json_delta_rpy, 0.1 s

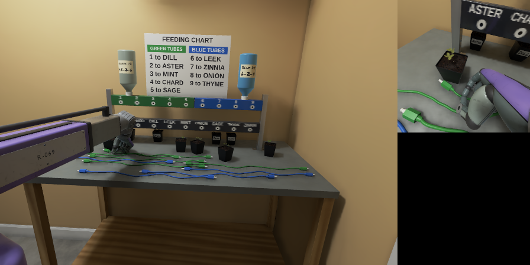R 693 257 -4, -34 35 -87, 92 30 -24, 0, tips 18 39 104, 21 51 102, 7 32 70, -8 28 64, -17 31 56. Base. Camera -4 -509 402, 87 40 -28, 42 -91 3

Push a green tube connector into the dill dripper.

{"arm": {"position": {"x": 1.3, "y": -4.3, "z": 0.0}}}
